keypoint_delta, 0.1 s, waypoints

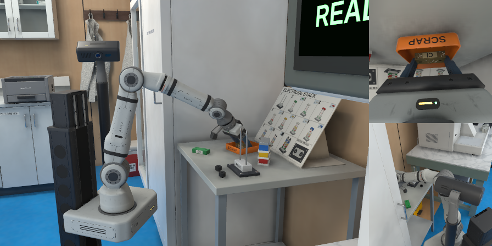R 259 399 1381, 55 77 31, -50 0 87, 71. Base. Camera 430, 0 21 98, 100 2 0

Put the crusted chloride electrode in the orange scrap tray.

R500505500496500508504500492 B500500500
